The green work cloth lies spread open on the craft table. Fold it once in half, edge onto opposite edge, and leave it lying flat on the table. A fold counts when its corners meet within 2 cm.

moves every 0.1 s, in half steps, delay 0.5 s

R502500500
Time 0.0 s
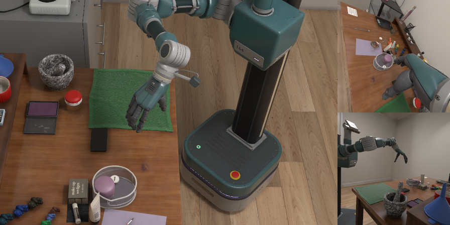C550 R509825516501600500431500428096t515488623i521606624m504606625r487607622l472604602e501794612

hold
Re498500500
R504500500
Re496492500
Re496488500
Re496484502
Re496486502
Re494484502
Re494482500
Re494480502
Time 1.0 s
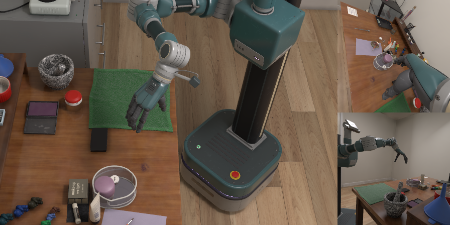C550 R509825516501600500431500428096t515488623i521606624m504606625r487607622l472604602e500792612

Re494482502
Re494480500
Re496478500
Re496480500
Re496480500
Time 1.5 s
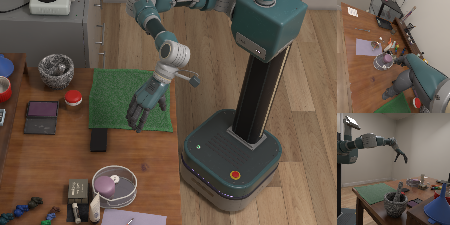C550 R509826516501600500431500428096t515488623i521606624m504606625r487607622l472604602e499787612

Re498478498
Re498482500
R502498500e498488500
Re498492500
hold
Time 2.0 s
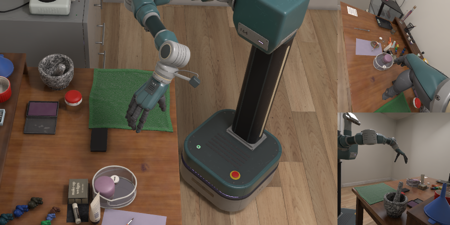C550 R509826516501600500431500428096t515488623i521606624m504606625r487607622l472604602e498781612

R504498500
hold
hold
hold
hold
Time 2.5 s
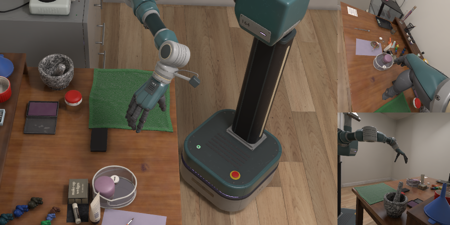C550 R509826516501600500431500428096t515488623i521606624m504606625r487607622l472604602e497778612

R507502512498510502500t500505501i500495501m500494500r500495500l500496502
R512506527498522502500t500511501i500489501m500489500r500489500l500492504
R518510541498532502500t500511501i500488501m500488500r500488500
R521516551498540502500t500512500i500488500m500488500r500488500l500495502
R523526555498546502500t500512500i500489500m500488500r500488500l501494503
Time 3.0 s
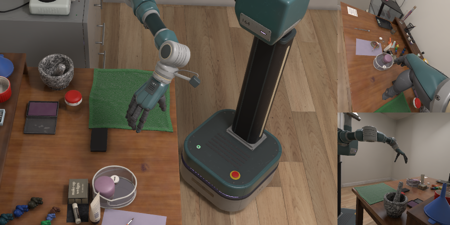C550 R509826516501600500431500428096t515488623i521606624m504606625r487607622l472604602e497778612

R523532555498548502500t500512500i500489500m500488500r500488500l501490503
R523536555498550502500t500507500i500494500r500493500l500490502
R523540555498550504500t500512500i500495500m500498500r500495500l500491501e507514484
R523546553500550504500t500501500i500499500m500498500r500498500l500498500e509504480
R523548549498548502500t500503500i500496500m500496500r500496500l500496500e511494479
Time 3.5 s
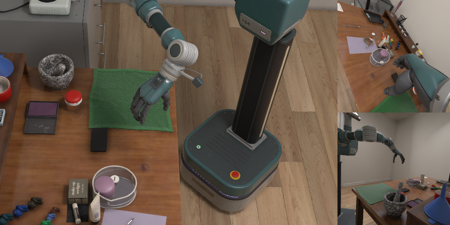C550 R512829525499600498415498448072t515503624i521590626m504591625r488591622l472596606e497779613

R523550547498548502500t501513498i500491499m500494499e516490473
R521552547498550502500t500501500i500498500m500498500r500498500l500498500e518490471
R519556547498550502500t500498500i500501500m500499500l500499500e520494469
R519558547498550502500e515496475
R517562545498550502500e518502473
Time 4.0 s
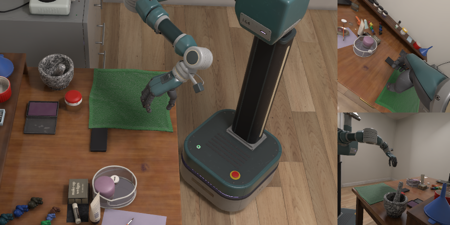C550 R518841541495600496400495495050t515515625i521580626m504580625r488580622l472583609e498781610

R518566541498548502500e520506471
R516570535498544504500e524508465
R514568531498540502500e515520477
R513556525498532502500e509532486
R509542519498524500500
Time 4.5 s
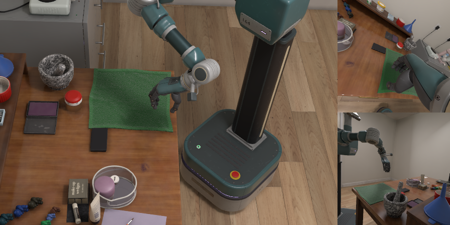C550 R522854552492600496406494535045t515517624i521577625m504577625r488578622l472580609e503779602

R506520508500512500500
R504508502500504500500
hold
R502498500
R502500500
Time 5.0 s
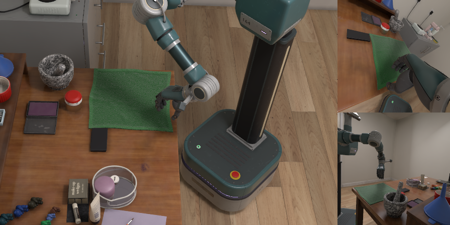C550 R525872561489599498426493567046t515517624i521578625m504577625r488578622l472580609e506785597

R498514496
R496530492
R497536488
R497532490
R498524492
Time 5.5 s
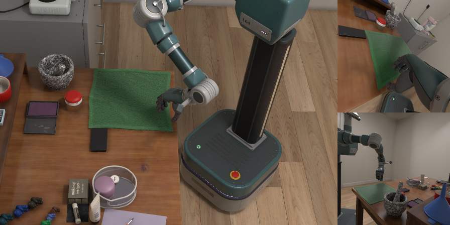C550 R525873561489599498427493568046t515517624i521578625m504577625r488578622l472580609e506786597

R500516496
R500510500
R500508500
R502506500
R502506500
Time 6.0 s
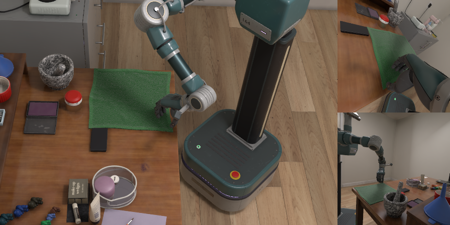C550 R524880559489599498427493568046t515517624i521578625m504577625r488578622l472580609e508791595

R502506500
R502506500
hold
hold
Rt500499501
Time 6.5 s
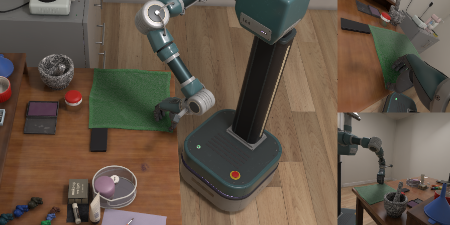C550 R524883558489599498427493568045t515517624i521578625m504577625r488578622l472580609e509793595

Rt500498501
hold
R502506502
Rt500501500i500497500m500497500r500497500l500497500
R500506502t500505499m500499500r500494500l500494500
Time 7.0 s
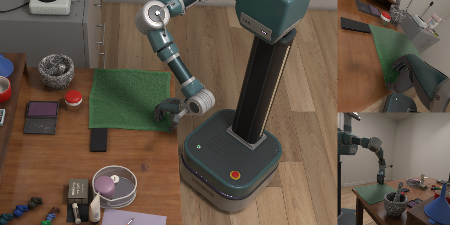C550 R524883558489599498427493568045t515517624i521578625m504577625r488578622l472580609e509793595

R498506504t501513498i500494499m500497499r500494500l500494500
R496504508t501521496i500491498m500495499r500496500l500496500
R496504508t501519496i500491498m500495499r500497500l500497500
R496502506t501513497i500492499m500495500r500496500l500496500
R496502506t501508498i500494499m500495499r500495500l500495500
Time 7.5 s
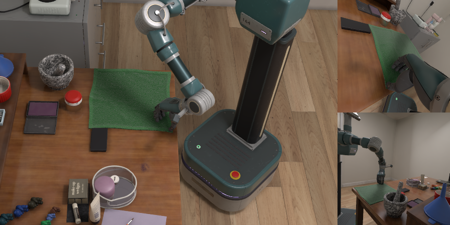C550 R524883558489599497427494568043t515517625i521576625m504576625r488577622l472578609e508793595

R498502506i500495500m500495500r500495500l500495500
R498502504t500504499i500495499m500496500r500496500l500495500
R498502504t500504499m500497500r500497500
R498504504t500504499i500496499m500497500r500497500l500497500
R496504506t500505499i500496499m500497500r500497500l501497500
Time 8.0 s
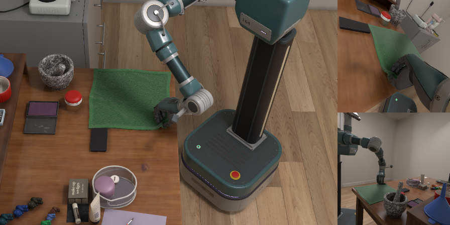C550 R522884559489599498427493568012t516540620i521564623m504569624r488569622l472571609e508793596

R496504506i500495500
R498504504t500505498i499495499r500499500l500498500
R498504504t500506498i499494499m500499501r500499501l500498500
Rt500507498m500499501r500499501l500498500
Ri500494499m500499501
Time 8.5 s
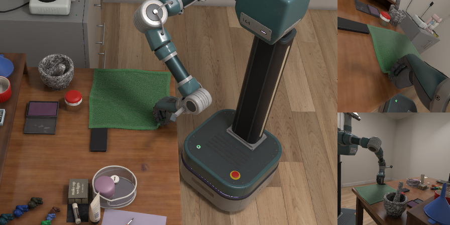C550 R521884561489599498427493568003t517543620i521560623m504561623r488561621l472564609e507793597

Rt501508497i500493498m500499500r500499500l500498500
Rt501509497i500492498m500498500r500499500l500498500
hold
Rr500499500l500499500
R500498500t501513495i500490497m500497500r500498500l500499500
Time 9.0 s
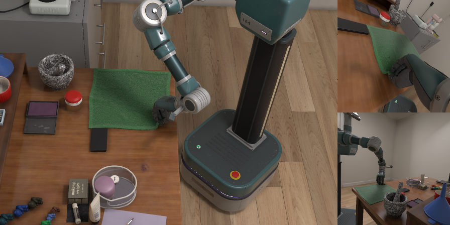C550 R520884561489599498427493568001t516543621i521559624m504559623r488558621l473561609e506792598

R494486500500494500500t501517492i499488495m500496499l500499500
R486472501500486498500t501518492i499487495l500499500
R472454500502472498500i499486495m500496499r500499500l500498500
R460438500502462498500t502518492
R450428499502454498500m501495499r500499500
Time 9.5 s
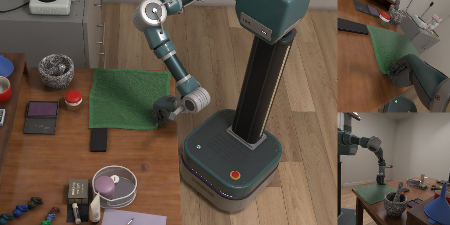C550 R520884562489599498427493568001t517543621i521559625m504558623r488557621l472559609e506792598

R444424501504450498500t501519491i499485494m501495498r500498500l500499500
R440424501504446500500t501519491i499484494l500499500
R440432499504446498500m500495498e471450580
R442444499504446498500e469472592
R440462499504446498500t501519491e473486591
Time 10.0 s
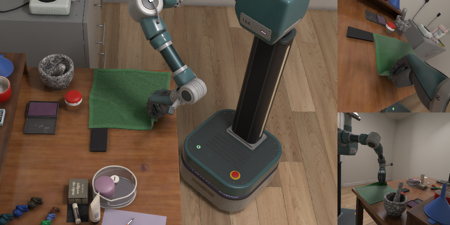C550 R513873561491600497414494550000t517544622i521560625m504556624r488555621l472556609e500780606

R440488499502446498500l500499500e475512589
R442514499502446498500e477528583
R442536499504446498500t501520491i500483494e482546573
R442552499504446498500e486548563
R442562499502446498500m500495498r500499500e491552552
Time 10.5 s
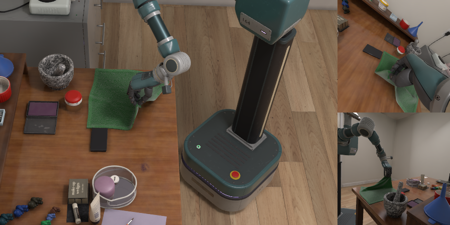C550 R495856561495600497400495498000t518544622i520560625m504555624r488553621l472555609e493768628

R442566499502448498500t500520490e494550542
R448564499502452498500i499482493l500499500e496548528
R454556497502458498500r500499500e497538516
R466544498500468498500e500528504
R478532499500478500500m501496498e500518496
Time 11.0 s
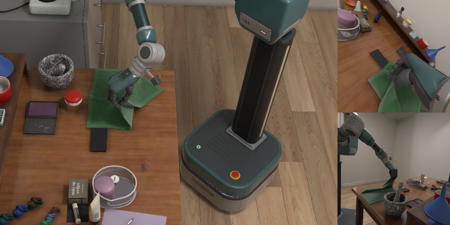C550 R481863561498600498410498456000t519545622i521560626m504555624r488553621l472555609e489777645

R490516499500488500500e500508496
hold
hold
hold
hold
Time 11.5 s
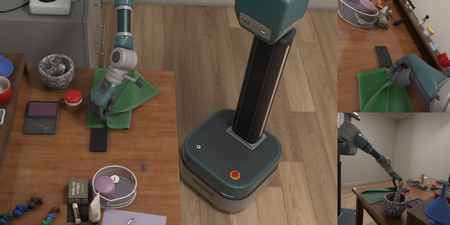C550 R468878561500600500434500425000t520545622i522560626m504553624r488552621l472554609e488785649

hold
R504498500
R506498500
hold
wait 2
Rt498517492i498483494m500497499r500501500l500501500
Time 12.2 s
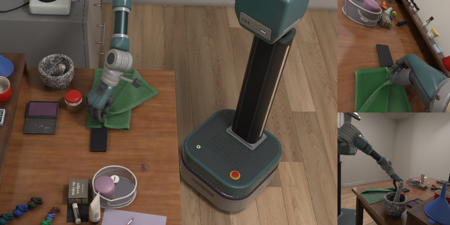C550 R468879561501600500435500424000t520545622i522560626m504553624r488552621l472554609e488786649

R502496500t497507497i498489497m500501500r499504500l500504500
R502494500t496491501i499500499m500508501r500509500l501508500
R500494498t495490502i499499499m500506501r500507500l500507500
R500492496t496484502i500505499m500511501r500510500l500508500
R498488494t498491502i500503500m500504501r500504500l500504500
R496482492t499491500i500507500m500507500r500507500l500508500
R494476492t500498500i500503500m500502500r500502500l500504500
R493468490t500494500i500507500m500507500r500507500l500508500
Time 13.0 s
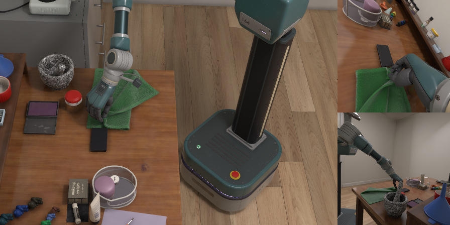C550 R468878560501600500435500424003t518541622i521560625m504558624r488558621l472559609e488785649

R493462488500502500500t500498500i500502500m500502500r500503500l500502500
R494452492500506500500t500493500i500507500m500507500r500507500l500507500
R500446498498514502500t500491500i500508500m500508500r500508500l500508500
R519460519496528502500
R542482538496540502500r500504500
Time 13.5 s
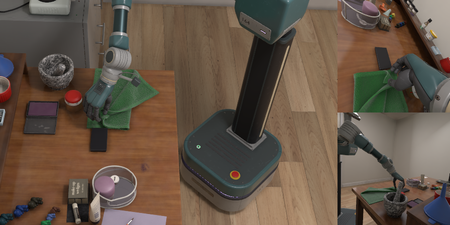C550 R466874559501600500435500424024t515527624i521566625m504566625r488566621l472569609e488783648

R561494560496544502500
R572496568496540502500
R576498574496536502500
R578500577496532502500
R578500577496534502500
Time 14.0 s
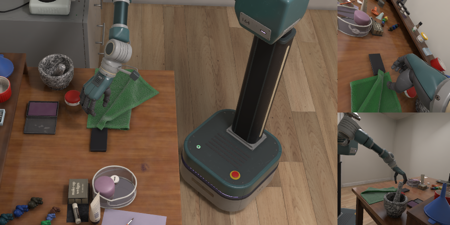C550 R467864559500600498425499434044t514517624i521576625m504577625r488577621l472579609e488779652

R578504577496536500500
R578514575498538500500
R576528570498538500500e499524490
R569538562498536500500
R559542553498532500500
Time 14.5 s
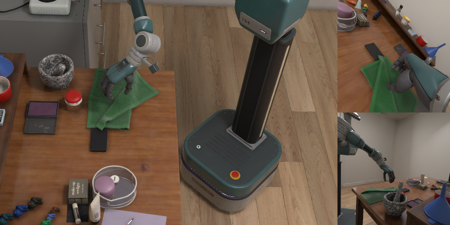C550 R485863578497600494407495463046t514516624i521577625m504577625r487578621l472579609e489783664

R546538543498524500500
R534526530498516502500
R519514517500508500500
hold
hold
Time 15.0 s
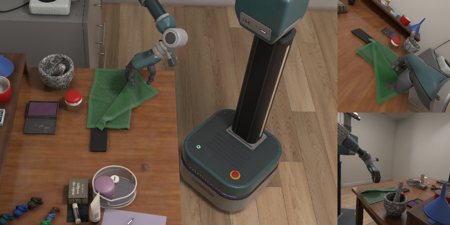C550 R503869596493599492400493497046t514516624i521577625m504577625r487578621l472579609e489791662

hold
R504502498
R504514494
R502526492500496500500
R501530490
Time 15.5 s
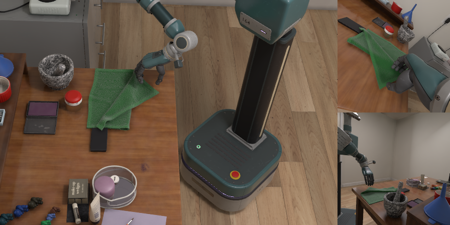C550 R509873601492599491400493507046t514516624i521577625m504577625r487578621l472579609e490795660

R503528490502496500500
R502522492
R502516496500498502500
R502510500
R502506500
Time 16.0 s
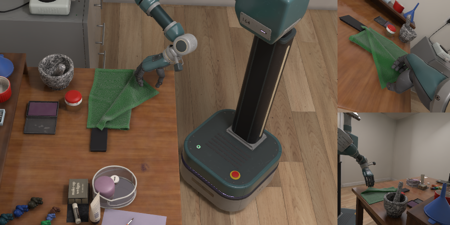C550 R509878600493599492400493505046t514516624i521577625m504577625r487578621l472579609e490797658

R502504498
R502506498
R502506500
R502504500t501500500
R502504500
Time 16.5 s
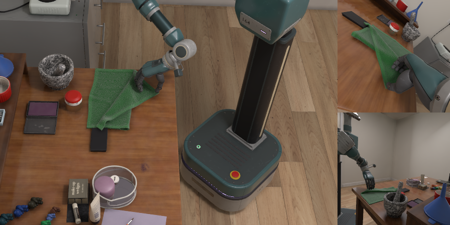C550 R509882599492599492400492504046t514516624i521577625m504577625r487578621l472579609e490799656

hold
R502504500500500500500
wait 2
Rt501502500i500498500m500498500r500497500l500498500
R498504500t501505500m500499500r500495500l500495500
R496504500t501512499i500494500m500497500r500495500
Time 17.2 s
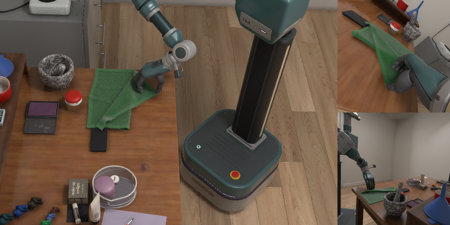C550 R509883598493599492400493503045t514517624i521577625m504577625r487578621l472579609e490800656

R494502502t502520496i500491499m500495499r500496500l500496500
R492502502t502520496i500490499m500494499r500497500l500497500
R494502502t501514496i500491498m500493499r500495500l500495500
R496502500t500508498i500493498m500494499r500495500l500494500
R496502500t500506499i500495499m500494500r500494500l501494500
R494504500i500496500m500496500
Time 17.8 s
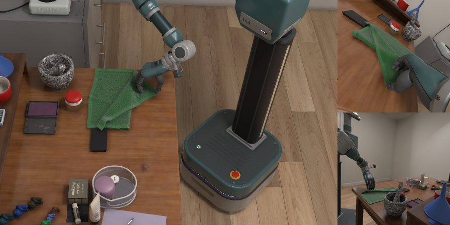C550 R508883598493599492400493503030t515527623i521571625m504574625r488572621l472574609e490799656

R494506500t500504500i500496500m500496500r500496500l500496500
R496506500t500505499i499495499m500497500r500496500l500496500
R496504500t500506498i499495499m500497500
R496504502t500507498i500494499r500497500l500497500
R496504502m500498501
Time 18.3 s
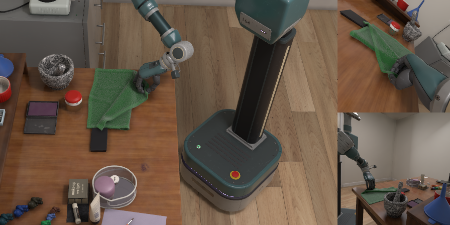C550 R506884598492599492400493503006t517542620i521561623m504564624r488564621l473566609e490799657

R496504502t500508497i500493498r500498501l500498500
R498506500m500498500l500498500
Rt500509497i499493498m500498500r500499500l500498500
hold
Ri500492498r500499500
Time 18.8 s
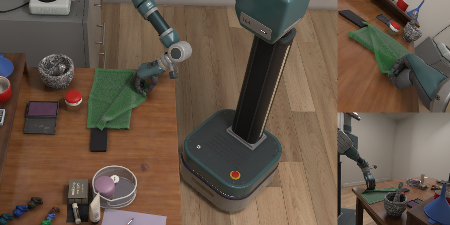C550 R504884598492599492400493503003t517542621i521560624m504560623r488559621l472561609e490799658

Rt501510496m500498500l500499500
hold
R502498500t501514495i499490497m500497500r500499500l500499500
R496488502500504500500t501518492i499488495m500496499
R490474503500508498500t502519492i499487495m500495498r500499500l500499500
R478456507500516498500t502519491i500486495m501494498r500498500l500498500
R467440508502522498500
R457432512502526496500t502519491m501493498
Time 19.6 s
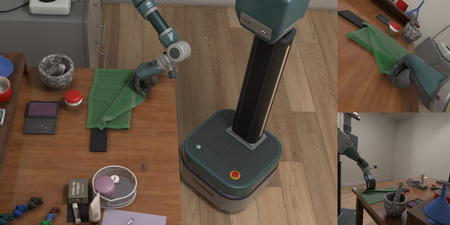C550 R504884598492599492400492503002t517542621i521559625m504558623r488556621l472558609e490798658

R451430513502530496500i499485495r500499500
R443434519502536496500t502520491l500499500
R439448523502540494500i498485494m500493497r500499500
R434484528504540494500t502521490i498485494r500499500l500498500
R436524532504540494500r500499500
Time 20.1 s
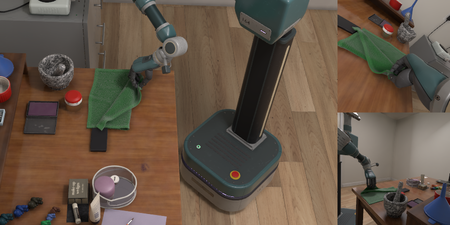C550 R497872600494600494402495519001t517542622i522559625m505558624r488554621l472556609e490792664

R440550535502538496500r500499500
R446558535502534498500e500514498
R456556532502528498500e498510492
R464548526502524498500e499512490
R473538518502518498500
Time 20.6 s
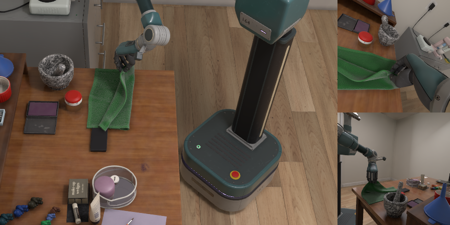C550 R482863606497600498412498548000t516542622i522558625m504557625r488553621l472555609e491788670

R481526515500512498500t503522490
R492512508500506500500
R500502504m500492497
Ri498484494
R504498500500500500500r500499500
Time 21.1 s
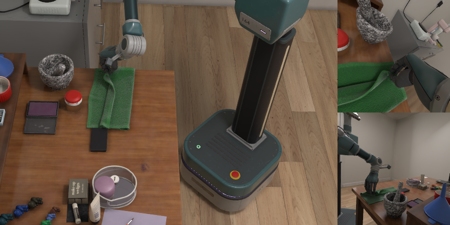C550 R469877614500600500428500570000t516542622i522558625m504557625r488552621l472554609e491791668

hold
R502498500t502515494i499488496m500495498r500502500l500502500
Rt501502499i500496498m500499499r500505500l500505500
R500496502t500489502i500505500m500506500r500511500l500508500
R500492502t500492502i500501500m501502500r500506500l500506500
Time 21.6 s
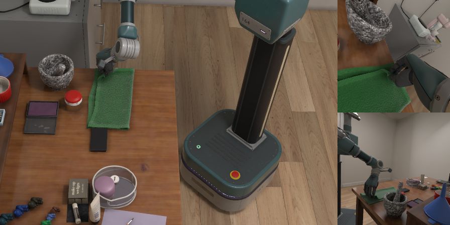C550 R467880616500600500431500573000t515542622i521558626m504557625r488552622l472554609e491792668

R498490504t500487502i500507500m501507500r500508500l500508500
R498488506t500495500i500502499m500502500r500502500l501504500
R496482508t500493500i500507500m500507500r500507500l501508500
R493476510t500499500i500501500m500501500r500502500l500502500
R491468510t500494500i500506500m500506500r500506500l500506500
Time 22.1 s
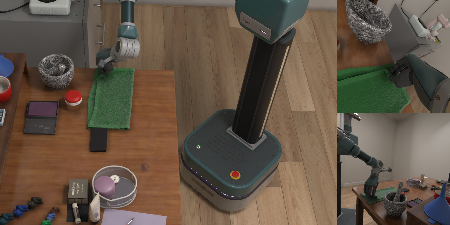C550 R467879616500600500431500573010t515535624i521560626m504561625r488561621l472561609e491792669

R491462512t500498500i500502500m500502500r500502500l500502500
R496452508t500493500i500507500m500507500r500507500l500507500
R500442506t500491500i500509500m500509500r500509500l500509500
R512428503
R524418503
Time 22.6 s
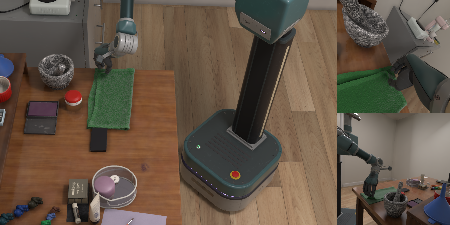C550 R465874618500600500431500573024t515527624i521566625m504566625r488567622l472569609e492790672

R544418505
R560426507
R566440506
R564454506
R556470503
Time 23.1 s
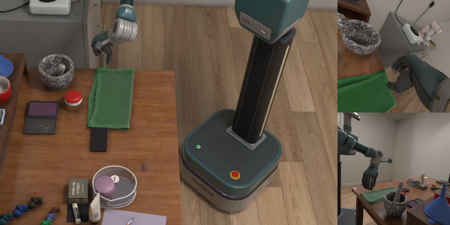C550 R467856620500600500431500572045t515517624i521577625m504577625r487577622l472579609e493785679

R542480502
R524490501
R510496501
hold
hold
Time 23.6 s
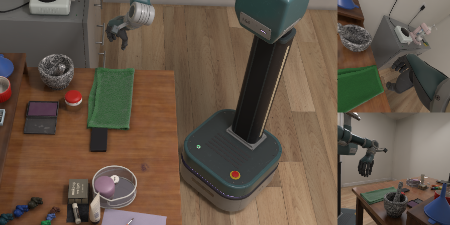C550 R481844621500600500431500572046t515517624i521577625m504577625r487578622l472580609e495782683

hold
hold
hold
hold
hold
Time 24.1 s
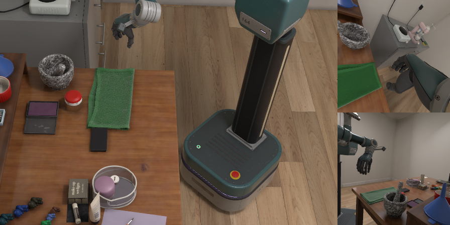C550 R484842621500600500431500572046t515517624i521577625m504577625r487578622l472580609e495782682

hold
hold
hold
hold
hold
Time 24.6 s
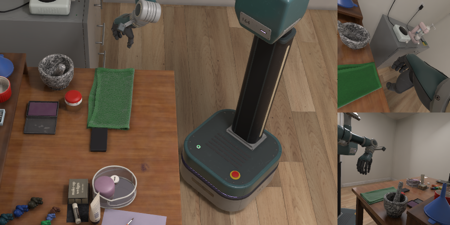C550 R484842621500600500431500572046t515517624i521577625m504577625r487578622l472580609e495782682

hold
hold
hold
hold
hold
